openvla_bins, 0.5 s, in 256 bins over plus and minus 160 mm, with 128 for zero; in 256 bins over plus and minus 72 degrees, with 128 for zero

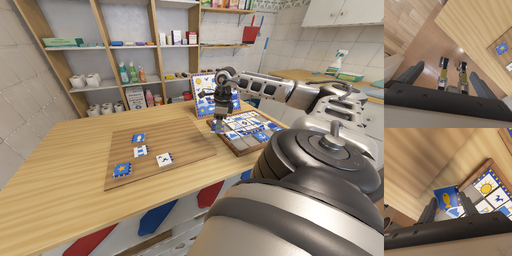R 115 -6 563, 0 81 58, 21 -57 79, 54. L -354 113 89, 0 81 58, 62 -46 64, 110. Base. Head -52 36. Camera 390, 0 -81 -58

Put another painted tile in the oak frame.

200 127 130 128 202 180 104 128 128 128 128 128 128 255 128 128 128 128 128
